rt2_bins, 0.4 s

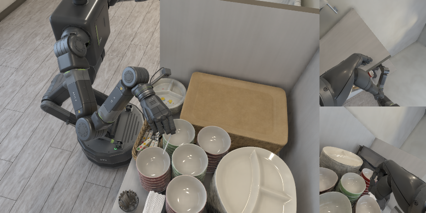R 473 -536 314, 41 -40 -82, 43 -71 56, 0, tips 18 37 107, 19 53 108, 7 43 71, -10 40 63, -22 39 57. L 344 53 443, -38 -92 6, -93 37 -4, 96, tips 15 12 123, 21 -106 124, 4 -106 125, -13 -107 122, -28 -104 102. Camera 491 -954 983, -8 61 -78, 99 13 0

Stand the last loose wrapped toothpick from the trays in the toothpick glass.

0 87 75 121 174 94 62 254 128 128 128 128 128 128 128 128 128 128 128 128 128 128 128 128 128 128 128 128 128 0 128 128 128 128 128 128 128 128 128 128 128 128 128 128 128
